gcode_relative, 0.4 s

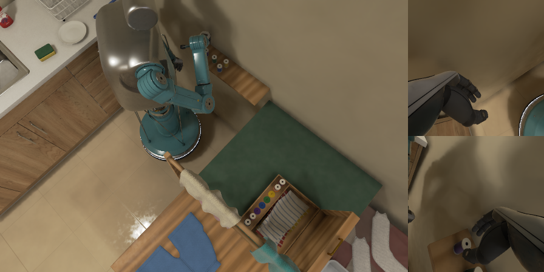R 342 88 967, 9 5 -99, 47 88 9, 42, tips 15 18 124, 21 75 126, 4 75 125. L 163 293 513, -26 -21 -94, -72 -60 34, 30, tips 15 -24 124, 21 -69 125, 4 -69 125. Base. Camera 161 -876 2226, 4 35 -94, 97 -25 -6

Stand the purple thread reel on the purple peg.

T1 G91 G1 X0.2 Y1.1 Z-20.1 A0.0 B0.0 C0.0 S42.1
T2 G91 G1 X0.0 Y0.0 Z0.0 A0.0 B0.0 C0.0 S29.9
